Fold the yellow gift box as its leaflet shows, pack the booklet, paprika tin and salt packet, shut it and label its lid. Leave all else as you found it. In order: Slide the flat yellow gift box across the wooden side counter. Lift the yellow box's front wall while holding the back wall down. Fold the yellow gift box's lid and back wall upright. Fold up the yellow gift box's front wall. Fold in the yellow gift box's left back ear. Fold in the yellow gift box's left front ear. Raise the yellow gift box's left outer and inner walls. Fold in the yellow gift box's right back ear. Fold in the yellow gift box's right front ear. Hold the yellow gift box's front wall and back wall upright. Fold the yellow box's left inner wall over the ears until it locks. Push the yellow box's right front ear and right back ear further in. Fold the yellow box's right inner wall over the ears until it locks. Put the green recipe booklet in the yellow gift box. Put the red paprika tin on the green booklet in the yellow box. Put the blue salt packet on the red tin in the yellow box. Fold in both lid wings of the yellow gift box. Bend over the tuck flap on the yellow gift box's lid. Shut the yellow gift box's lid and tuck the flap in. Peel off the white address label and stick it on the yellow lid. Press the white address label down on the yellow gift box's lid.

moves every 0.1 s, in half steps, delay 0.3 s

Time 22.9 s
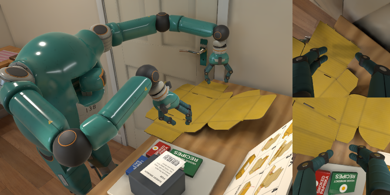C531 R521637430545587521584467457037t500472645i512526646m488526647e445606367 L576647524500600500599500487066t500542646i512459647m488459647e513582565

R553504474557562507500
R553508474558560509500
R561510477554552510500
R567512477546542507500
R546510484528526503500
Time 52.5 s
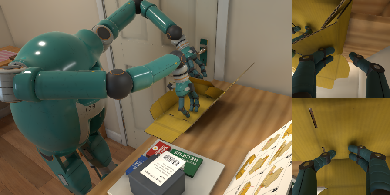C531 R533653468520597486564498577029t500478644i512524643m488525646e471591423 L552631507545571446563518576035t500527646i512476646m488474647e483564595

L501500509504500499500i500494501
L498492544514502503500
L496488573525502500500i500495501
L501498578539500484500
L508514570546500469500
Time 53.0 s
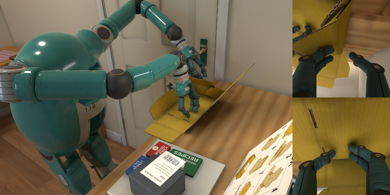C531 R533653468520597486564498577029t500478644i512524643m488525646e471591423 L552630509545572448563516576036t500527646i512474647m488474647e481562596

L515528560545500462500i500499500
L518538551541502461500i500502500
L507538547533502467500i500503500
L477526547523500476500m500501500
R496520492 L457510540513498492500
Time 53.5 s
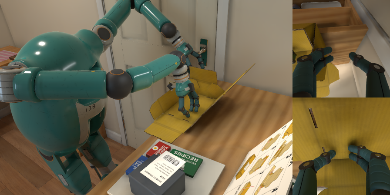C531 R533653468520597486564498577029t500479644i512524643m488525646e471591423 L554634529562574475561473574038t500527646i512470647m488474647e477558597

R492496491497502503500 L462494512504494514500
R492472493497504501500i500502503 L477482488500490530500
R495452496500504500500t500498501m500501501 L480476478498488537500
R487440494509518499500 L476476471496488543500
R473436486518540496500t500499500 L474476457494490549500
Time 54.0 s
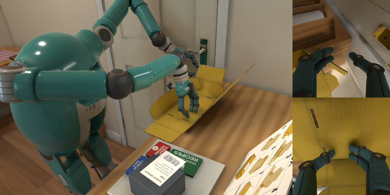C531 R532652467519597485565499576034t500475645i512526646m488525646e471590422 L547637538567573488558459571036t500527646i512473647m488474647e472553596

R467438480525556494500 L474478440493494551500
R466452469532570494500 L481486419490496541500
R468468457534580495500 L493496404488498530500e586572466
R471484448533586497500e479520419 L505506398489500520500e588570452
R475496443532588498500e475524424 L515516400493500514500e586568441
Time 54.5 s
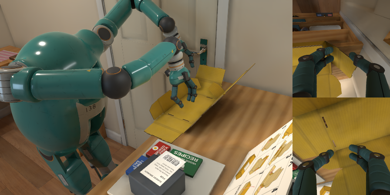C531 R527635464520598493586486549036t500473646i512526646m488527647e470585407 L540630526533593488563488577036t500527646i512473647m488474647e483563595

R480504436532590500500 L531534409
R485514427531586502500 L543550418503498503500
R496522414527574501500 L548556423i500501499
R503528412523556501500 L542558432504500499500m500499500
R502520446512530502500 L528560457
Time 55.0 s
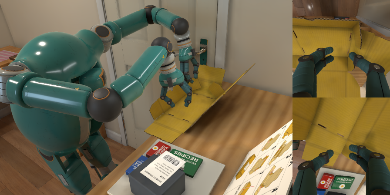C531 R519632449524597505591480465036t500473646i512526646m488527647e462593386 L543634499519597482564502577036t500527646i512473647m488474647e506581577

R501508484 L513556481
L503536499
R499502502500500500500 L499514502
R500502500
hold
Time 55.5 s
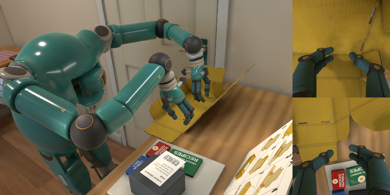C531 R519635434526596509574487434036t500473646i512526646m488527647e455598377 L551648487518597485563500577036t500527646i512474646m488474647e513592566

L500502500
hold
R499500502
L497502501
hold
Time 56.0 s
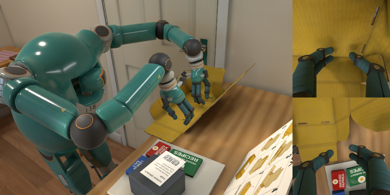C531 R519636434526596509574487434036t500473646i512526646m488527647e455598377 L551649487519597484563500577036t500527646i512474646m488474647e512592566

hold
R502506501 L500504500
R508528494503498503500 L502514501
R516554491506498506500 L501524503
R516562495508498509500 L501530503
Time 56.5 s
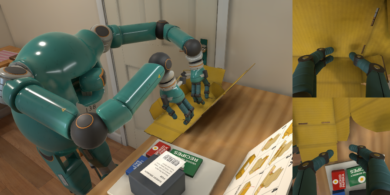C531 R520636435526596509574487434036t500473646i512526646m488527647e455598377 L551649487519597484563500577036t500527646i512474646m488474647e512592566

R513556506507496511500 L501530503502502501500i500499501
R504544525507496511500 L502530505
R496528541506498506500
R479508548e507504511 Li500497504
R467494554499500497500
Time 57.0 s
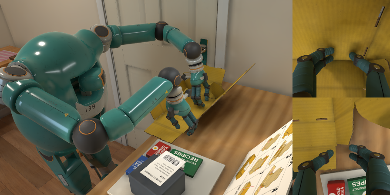C531 R522650436517597517577497436036t500473646i512526646m488527647e456606380 L551652487518597483564501577035t500527646i512476644m488474647e512593566

R470482562496502494500 Li500496505
R485480569492502493500
R507482572490496492500 Li500495506
R525488570488490492500i500498500 Li500494506
R537498553486486493500 Lt500499499
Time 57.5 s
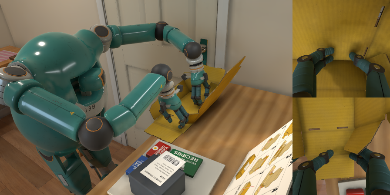C531 R515648451520597514576494435037t500473646i512527647m488527647e459606386 L551652487518597483564501577035t500528646i512476644m488474647e512593566

R534504531487488495500i500497500 Li500492506
R499502485502502501500
R462498445516514508500 Li500491505
R449506434510502508500 L502532505i500491505
R449512451496478507500i500501500 Lt500500501
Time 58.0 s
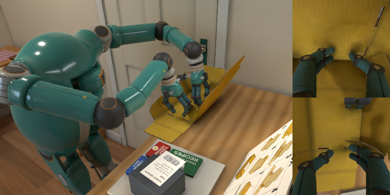C531 R520647461523597508580486441036t500473646i512525647m488527647e465602397 L551652487517597483564502577034t500527645i512476646m488474647e512593566

R438512489481458506500e493486478 Li500489505
R423508522472446503500 Li500488505
R417506543477444500500i500501500 Li500488505
R426508555485450499500 Li500488505
R466506556494466500500
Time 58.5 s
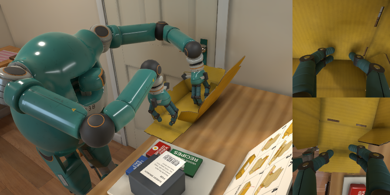C531 R502649454517598505592486463036t500473646i512525647m488527647e460603386 L551652487517597483564502577035t500527646i512476646m488474647e512593566

R509506554497482501500 Li500487505
R540506533497490501500
R556502511497488501500 Li500486505
R557496494496468501500
R557492488492446497500
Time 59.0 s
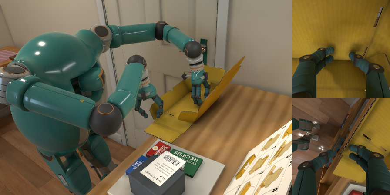C531 R496651467516599502598484492036t500473646i512526647m488527647e464602396 L551652487517597483564502577035t500527646i512476646m488474647e512593566

R561488494491436497500 Li500485505
R568484506490438499500
R567486527492452499500
R563490545494468498500 Li500484504
R548498550497482497500
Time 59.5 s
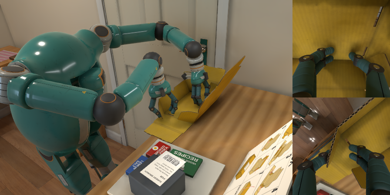C531 R511648467515599503591485538037t500472646i512526647m488527647e467596401 L551652487517597483564502577035t500527646i512475646m488474647e512593566

R530502542499492497500t500502500
R497488497500502500500e501488492
R470466452502506501500t500502499e493482434 Li500485505
R455450434501492496500t500502499
R451446439498468493500t500501500 Li500485505
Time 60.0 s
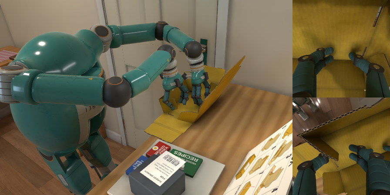C531 R520646475516599502584486552037t500473646i512526647m488527647e470592412 L551652487517597483564502577036t500527646i512474646m488474647e512593566

R461454447495444490500t500499500
R474468453496428486500
R485484459500422483500 Li500484505
R492496461500422481500
R497504465501424477500 Li500483505
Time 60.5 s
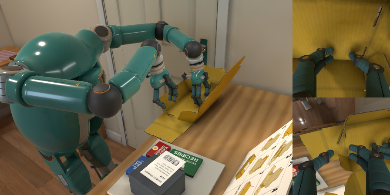C531 R509633460524597508558479579036t500473645i512526647m488527647e464587389 L551652487517597483564502577035t500527646i512474646m488474647e512593566

R500508468501424473500
R501518473500426468500
R503526478502428465500
R505538485502430458500
R506548494501434454500
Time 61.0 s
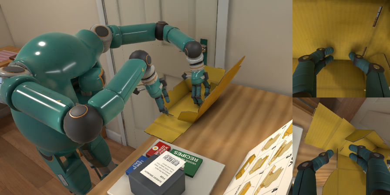C531 R507634451534590529486475596036t500473645i512526647m488527647e452592370 L551652487517597483564502577035t500527646i512474646m488474647e512593566

R507556498500438449500
R508556501500444449500
R506536500501466466500
R504514499 Li500483505
Li500482505
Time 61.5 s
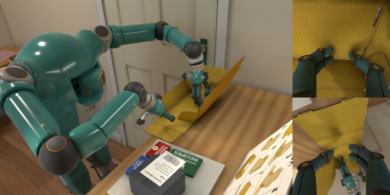C531 R508646450545572553427496568036t500473645i512526647m488527647e437606360 L551652487517597483564502577035t500527646i512474646m488474647e512593566

R502502501500500500500
hold
R504502499i500501500
Rt500488503i500512502m500511502
Rt500461501i500536501m500536501 Li500482504
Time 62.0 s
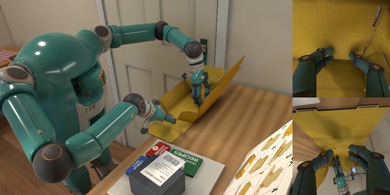C531 R508648450546569555423500564036t500473645i512526647m488527647e436608359 L551652487517597483564502577036t500527646i512474647m488474647e512593566

Rt500440490i500558492m500558492
Rt500440481i500557486m500556486
Rt500459480i500541484m500540484
Rt500479486i500526485m500526485
Rt500491492i500514490m500515490
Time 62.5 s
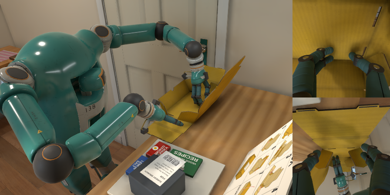C531 R508648450546569555423500564126t500420641i512576644m488576644e436608360 L551652487517597483564502577036t500527646i512474646m488474647e512593566

Rt500495495
hold
R513510513
R528522531
R538526545
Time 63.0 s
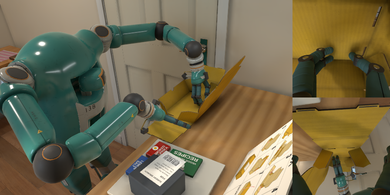C531 R508647450546569555423500564126t500398626i512602629m488602629e436608360 L551652487517597483564502577036t500527646i512474646m488474647e512593566

R539524547
R536518542503500499500
R534510537503500497500
R533506534504500495500
R533504534506502496500t500501501i500499501m500499501
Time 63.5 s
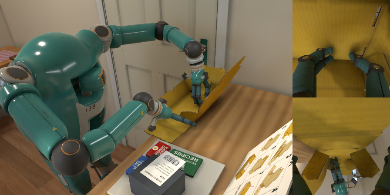C531 R517653461546569556423500564126t500398626i512602628m488602629e445612369 L551652487517597483564502577036t500527646i512473646m488474647e512593566

R523498525508502490500t500510508i500489506m500489506
R513486511512500477500i500487509m500497502
R506478506514500473500t500500499i500487508
R505476504510500476500i500488508
R504480501504498482500i500489507
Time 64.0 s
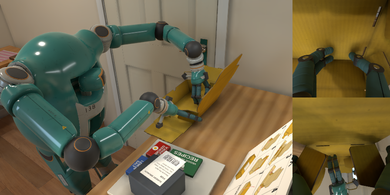C531 R522652467553560560423504564126t500402630i512594634m488598631e446617374 L551652487518597483564502577036t500527646i512474646m488474647e512593566

R503488499499500491500i500494504
R503494497t500504504i500498501m500497502
R503494497501500498500t500505505i500497501m500496503
Rt500505504
Ri500494503m500496503
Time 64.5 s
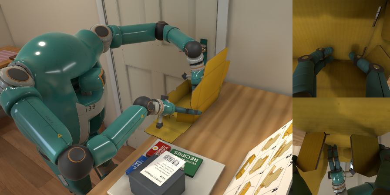C531 R522648468560550562424512564126t500400627i512585640m488600630e443621373 L551652487518597483564502577036t500527646i512473646m488474647e512593566

R504502501t500503502i500493504m500496503
R504504501i500492504
Rt500503502i500492504m500497502
R504506501i500492504m500497502
R504508501t500504503i500492504m500497502 Li500483505
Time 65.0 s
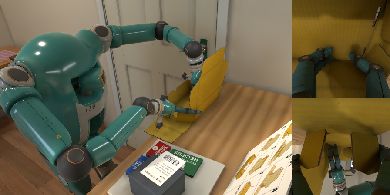C531 R522647468561549563424512564126t500404631i512584641m488595634e442622372 L551652487518597483564502577036t500527646i512474646m488474647e512593566

Rt500504503i500491504m500497502
R506508500t500505503i500490504m500497501
R506508500t500505504i500490505m500496502
Rt500508506i500487506m500493503
Rt500508505i500487506m500494503
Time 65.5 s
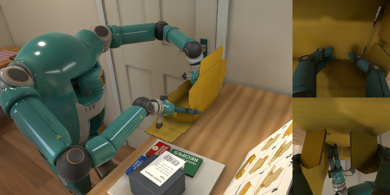C531 R522647468561549563424512564126t500407632i512581642m488591637e442622373 L551652487518597483564502577036t500527646i512474646m488474647e512593566

Rt500508505i500485506m500493503
Rt500508505i500485506m500494503
Rt500507504i500484506m500494502
Rt500508504i500483506m500495502 L499524504
R508510501t500508504i500480506m500495502 L499484508t500501500
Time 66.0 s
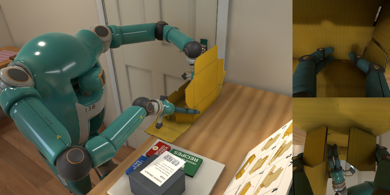C531 R522647468561549563424512564126t500413636i512577644m488582640e442622372 L551652487518597483564502577035t500527646i512474646m488474647e512593566

Rt500514508i500474508m500490505 L493442519501500496500i500481504
Rt500516509i500472507m500489506 L481416538496500494500i500496500
R498510499t500515508 L464422562493500496500i500512497
Rt500513507i500477506m500495503 L458444579494500494500i500515496
R498512499497500501500t500511506i500481505m500498501 L463460589496500492500i500512497
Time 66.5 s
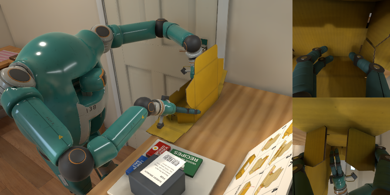C531 R523647468560549563424512564126t500414638i512575645m488574644e442622372 L549641492519597483564501577044t500527646i512458651m488474647e510587572

Rt500509505i500484504m500501500 L473480598502500488500i500506498
Rt500508504i500488503m500502499 L483494604507500486500
Rt500507504i500490503m500502499 L491504607510502482500
R498510499t500506504i500492503m500502499 L497512602512502479500
Ri500493503m500503499 L510526582510504470500
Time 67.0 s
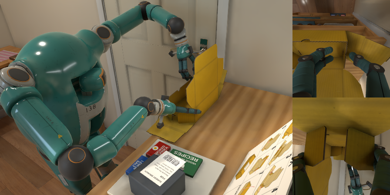C531 R523647468561549563424512564126t500412637i512574645m488576645e442621373 L541631517530594482564495577037t500527646i512473647m488474647e488567593

Ri500492503m500501500 L522540558509506463500
Rt500508504i500487504m500499500 L526544547509506461500
Rm500499500 L526542541509508463500
L526542534508510465500
Rt500508505i500485505m500498501 L528542531508510465500
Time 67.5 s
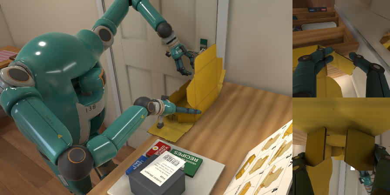C531 R523648468561549563424512564126t500412638i512575645m488579643e442621373 L546638538556582488561469573037t500527646i512473647m488474647e473552596

R498510499t500512506i500481505m500494502 L522534522506510470500
Rt500515508i500478506m500491504 L511518512503506484500
Rt500513507i500480506m500493503
Ri500481505m500495503 L502500501
Rt500511506i500484504m500499501
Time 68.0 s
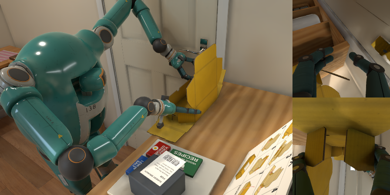C531 R523648468561549563424512564126t500413638i512574645m488575645e442621373 L552647545575565487555450567037t500527646i512473647m488474647e476557597

Rt500510505i500488502m500501500 L508500496
Rt500509505i500490502m500501500 L520502486500498500500
Ri500491503m500501500 L531502479500496500500
Rt500508505i500491503m500501500 L534502476
L526490475499496502500
Ri500491503 L505464474496498505500
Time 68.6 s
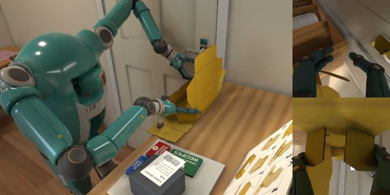C531 R523648468561549563424512564126t500412638i512575644m488577644e442622373 L554647543575565488554449567037t500527646i512473647m488474647e478561597

Rt500508504 L488444473488500511500
Ri500492503m500500499 L484446471478498522500
L486454472468496531500m500501500
L490462469465498534500
Rt500510506i500489503m500497502 L488468466466498533500e489492502
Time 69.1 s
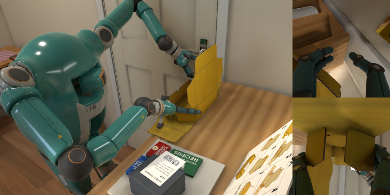C531 R523648467561549562424512564126t500412638i512575644m488579644e442622373 L556638536571569485556457571037t500527646i512473647m488474647e477558597

Rt500513507i500486504m500492504 L490474461465498534500m500498500e499506504
Rt500518510i500482505m500487506 L494480449460500537500m500496501e515518501
Rt500522511i500481505m500486505 L498490438457500540500m500493501
Ri500482505 L517502438464500530500m500493501
Rt500514507i500485504m500497501 L532514439471500516500m500495500
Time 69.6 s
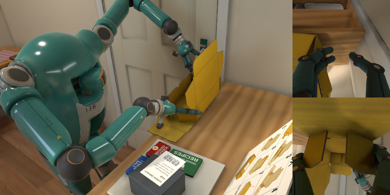C531 R523647466562549561426513566126t500408635i512574644m488577644e441623372 L553629527548579463561500579033t500527646i512473647m488480646e475556597

Rt500513507i500488503m500502499 L535514442485496499500i500492502m500499500
Rt500509505i500495501 L527512446498494487500i500491502m500501500
Rt500506503i500501500m500501500 L511514457505496479500i500491502
Rt500503501i500504499m500501499 L498520470505496474500i500491502
Rt500502501i500504499m500502499 L491524476505496474500i500491502
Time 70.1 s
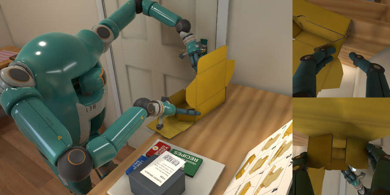C531 R523649467561550562425512565126t500417641i512564647m488574646e442622373 L559629511537574443559529575034t500527646i512479646m488472647e486566594

Rt500500501i500501500 L490520480503496480500i500492502
Rm500502499 Li500493501
Rm500503499 L499506497
Rt500501500
Li500498501
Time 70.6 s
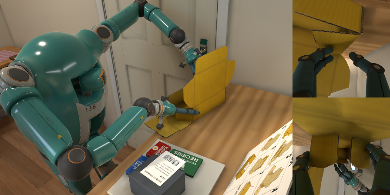C531 R523649467561550562424512564126t500419642i512568647m488577644e442622373 L558632504552566447561514578037t500527646i512472647m488474647e488568593

Rt500501500i500501500 Li500498501
R499502504t500495497i500510496m500506497 Li500499500
R499504508t500488492i500522490m500513492 Li500500499
R499506510t500485489i500527486m500516489 L500502500
R497504508t500487489i500521488 Li500501500
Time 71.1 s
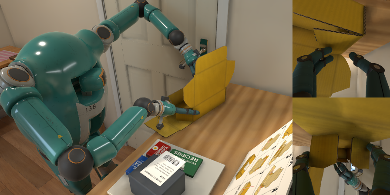C531 R523649468560550562424512564126t500419642i512568647m488580643e442622373 L558632504553566447561514578038t500527646i512471647m488474647e488568593

R498504506t500493494
R499502508t500498498 Li500502501
R503500510500506500500 Li500503500
R505496510500512500500
R508496509500514500500 Li500503500
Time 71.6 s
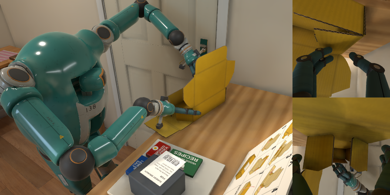C531 R522650470560550562424512564126t500402630i512595633m488595633e443623375 L558632504553566447561514578038t500527646i512471647m488474647e488568593

R511494510500516500500 Li500504500
R516496516500520500500
R517498519500522500500t500506505i500494504m500494504
R512496508t500501500i500488508m500488508 Li500503499
R503496499i500488508m500488508
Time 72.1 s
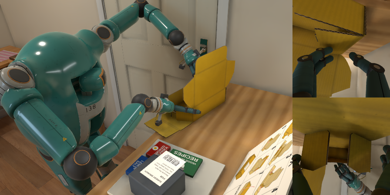C531 R525649472567550555432512573126t500403630i512596633m488595633e443631382 L558632503553566447561514578037t500527646i512473647m488474647e488568593

R500496494t500501501i500502499m500502499
R503496492t500505504i500503497m500502498 Li500499500
R503496492 Li500498500
R500498494t500508506i500497501m500497502
R499498496t500507505i500496502m500496502 Li500497501
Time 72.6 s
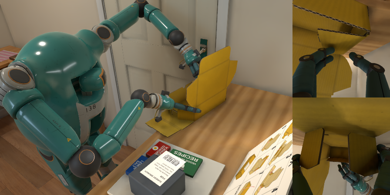C531 R527648473571550549438512578126t500405631i512588638m488589638e443632384 L558632504553566447561514578035t500527646i512477646m488474647e488568593

R501498496t500506504m500495502
R501502498t500506504i500495503m500494503 Li500497501
Rt500506503m500494503 Li500497501
R500504500t500506503i500496502 Li500497501
R502506501t500507503i500496502m500494503 Li500496501
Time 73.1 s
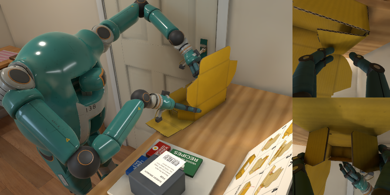C531 R527647471572550549438512578126t500412637i512586638m488587638e443631383 L558632504553566447561514578036t500527646i512476646m488474647e488568593

Rt500506503i500495502m500494503
Rt500506503i500495503m500493504
Ri500494503
Rt500506503i500494503
Rt500508504i500492504m500495503
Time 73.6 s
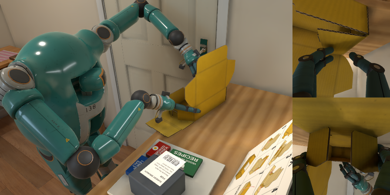C531 R527648471571550549438512578126t500417640i512582640m488583640e443632383 L558632504553566447561514578036t500527646i512474647m488474647e488568593

Rt500509504i500491504
Rt500510505i500490505m500494503
R500502500500498500500t500511505i500489505m500493503 L496500501500498500500i500498500
R499502497500496500500t500512505i500487505m500492503 L491500501500494500500
R496502492500492500500t500514506i500485506m500491504 L487502502501492498500
R496502488500490500500t500515506i500484506m500491504 L483502500501490498500
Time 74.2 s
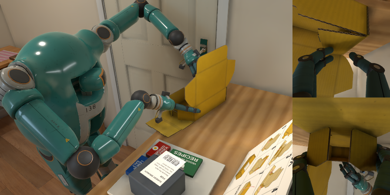C531 R527648471571550550438512577126t500418640i512580642m488580642e443631383 L558632504553566447560514578037t500527646i512473647m488474647e487568593

R494502487500488500500 L480502502500488500500
R494504487498488499500 L478502501500488500500
R494504487498488499500 L478500501500488500500i500501500
R496504488500488500500 L480500502500490500500i500501500
R496504488500488500500 L483502500500490500500
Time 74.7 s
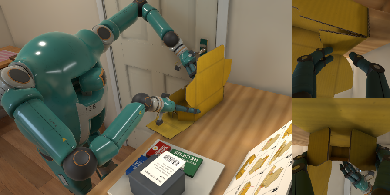C531 R525648469566549556431512571126t500419641i512580642m488579642e442627377 L553633504558566453552514584037t500527646i512472647m488474647e486567594

R496504488498490499500t500514506i500483506m500492503 L485502501500490500500i500501500
R497504490497494501500 L487500500500492500500
R500504494497496501500 L496500501502498501500i500502500
R501504498 L509498499502508501500
Ri500482506m500494503 L521496501502516501500i500502500
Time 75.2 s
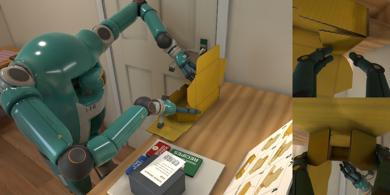C531 R524648467561550562425512565126t500418641i512580642m488579642e442621372 L548633505562566458544514589037t500527646i512472647m488474647e486567594

R502506501 L527496501502518501500
L528498497500518500500
L527504495498516499500i500501500
Rt500514506i500481507 L523506493498512499500
hold
